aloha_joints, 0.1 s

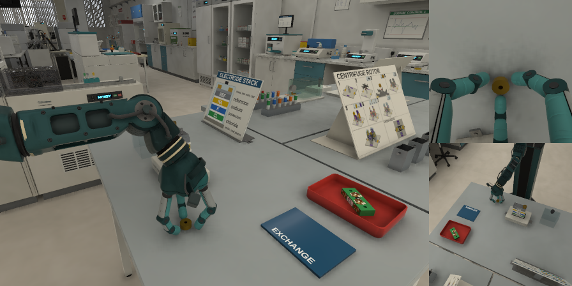R joints -4 7 83 -30 -62 -128, 472 -24 17, 1 0 -100, -76 64 0, 36, tips 0 -27 152, 23 13 152, -23 13 152. Torso joints 835. Base. Camera 328 -419 385, 44 80 -41, 88 -48 0
[-0.061, 0.120, 1.444, -0.526, -1.076, -2.240, 0.25, 0.000, -0.027, 0.152, 0.023, 0.013, 0.152, -0.023, 0.013, 0.152, 0.835, 0.000, 0.000, 0.000]

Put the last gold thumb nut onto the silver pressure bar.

[-0.060, 0.123, 1.440, -0.524, -1.080, -2.244, 0.17, 0.000, -0.022, 0.152, 0.019, 0.011, 0.152, -0.018, 0.011, 0.152, 0.835, 0.000, 0.000, 0.000]
